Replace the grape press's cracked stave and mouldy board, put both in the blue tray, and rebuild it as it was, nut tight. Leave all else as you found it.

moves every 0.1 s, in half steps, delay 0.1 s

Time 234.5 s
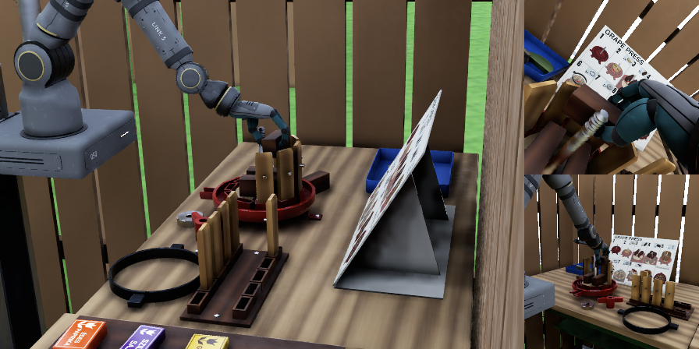C521 R501632632534594506590469470026t513519604i520558605m503557605e416535652

R498542502502490500500
hold
hold
hold
R500504498504498500500
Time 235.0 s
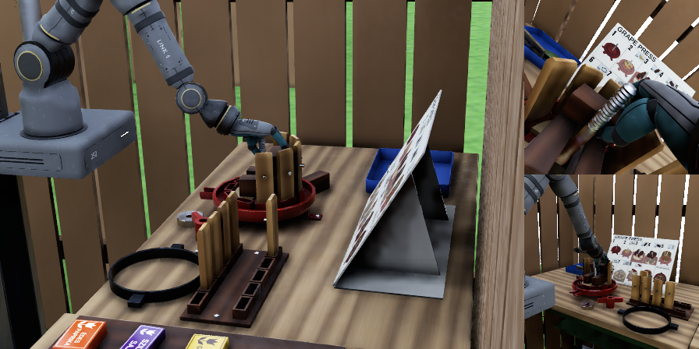C521 R501637633534594508591469474026t513519604i520558605m503557605e418538650

R500506498506496498500
R500512496
R500516498
R502514500
hold
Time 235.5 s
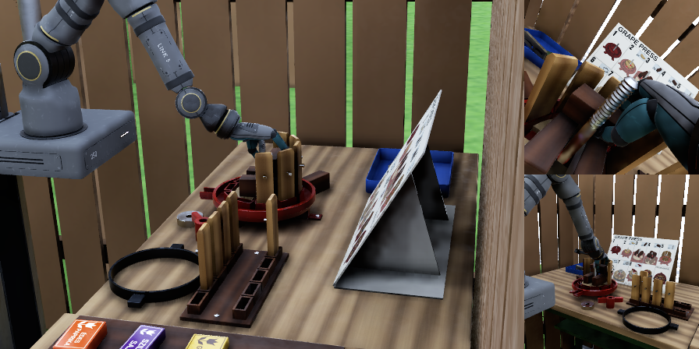C521 R501639632535593511591469475026t513519604i520558605m503557605e419539647

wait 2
Rt503531489i497484495m501486495
Rt501511498i499494499m501495499
Rt500499500i501500500m500501500
Rt500499500i501501500
Rt500499500i500502500m499502500
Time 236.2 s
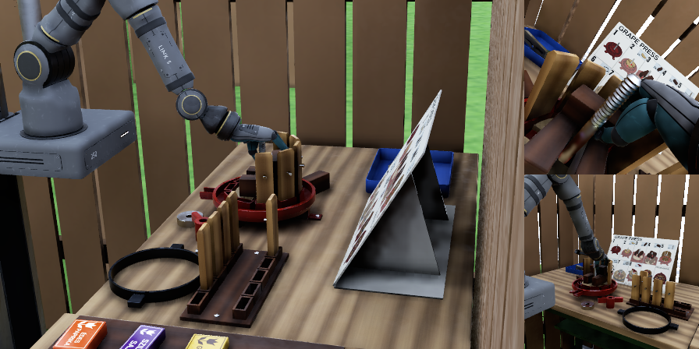C521 R501639632535593511591469475030t513516605i520559605m504559605e419540647

Ri500503500m499502500
Rt500495499i500506500m500506500
Rt500495499i500507500m501508500
Rt500497500i500505500m502506500
Ri500501500
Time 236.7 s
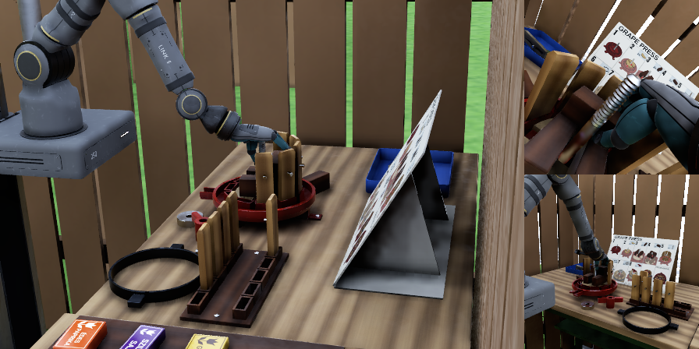C521 R501639632535593511591469475042t512511604i520567605m504566605e419540647

Rt500501500
Rm501501500
Rt500501500
hold
R500498500
R500476500
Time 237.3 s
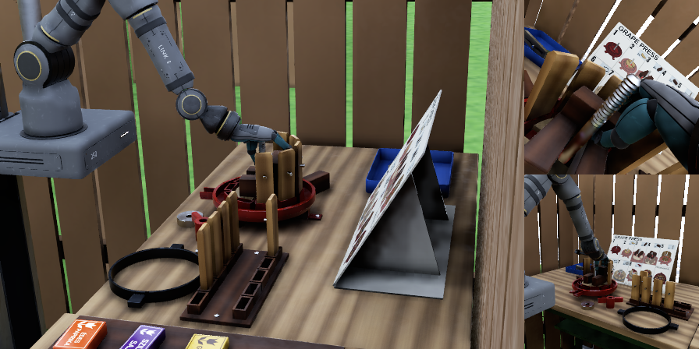C521 R501639632535593511591469474042t513512604i520566605m506568605e419540647

R498450498500502502500
R493416492499510508500
R489396483497518516500
R482394471498526522500m500498500
R481410465498528526500
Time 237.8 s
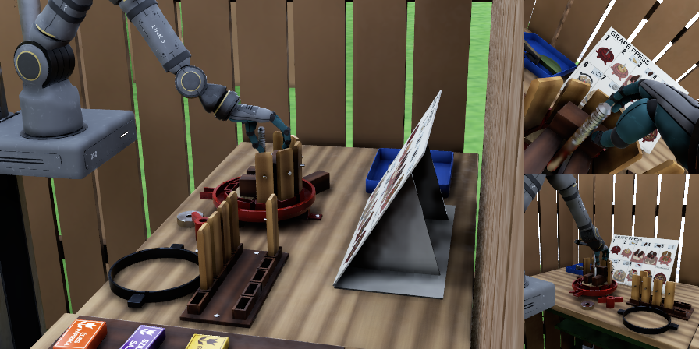C521 R500624631530595508591474469042t513512604i520566605m506568605e407530652

R501436484498528526500m500499500
R527460516498526524500
R556488558499522520500
R572510583499518516500e561526544
R575534597499514510500
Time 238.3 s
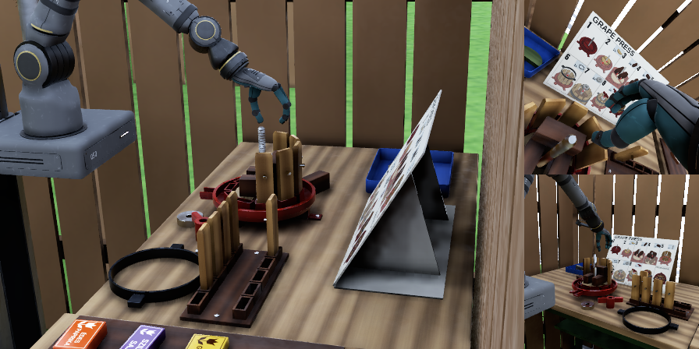C521 R503613633514599503587490451041t513512604i520566605m506566605e409529658

R571552599498512506500
R561572594498512504500
R552588586498512504500
R539606573498510504500
R527616562498510504500
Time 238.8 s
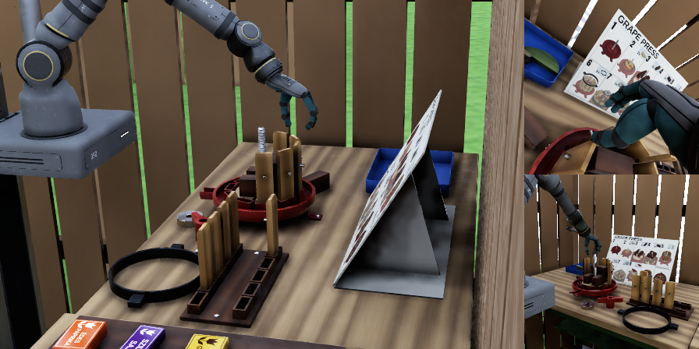C521 R517626654508600501582494443041t513512604i520566605m506566605e425542669

R516624549498512506500
R507622538499514508500
R500604526501516510500
R497576514501516510500
R496544506
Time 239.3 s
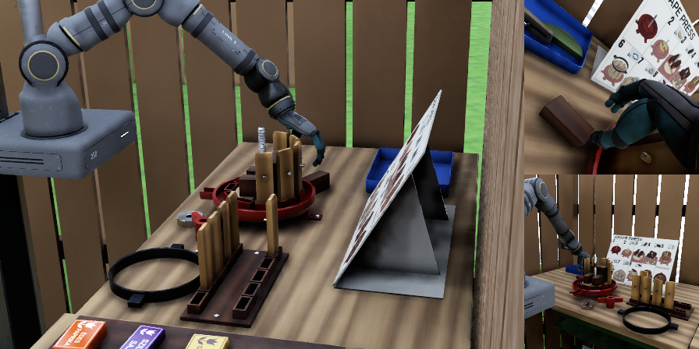C521 R520651663502600500576499435041t513512604i520566605m506566605e435558677

hold
hold
hold
hold
hold
